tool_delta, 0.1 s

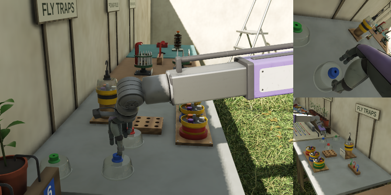R -89 425 844, 0 100 0, -31 0 95, 57, tips 15 11 122, 24 83 123, 6 82 123, -9 32 78, -18 32 70. Base. Camera 521, 0 30 95, 100 0 0

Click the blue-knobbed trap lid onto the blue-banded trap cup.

R500500502500500500487t500505500i500492500m500493500r500500499l500500501 B500500500
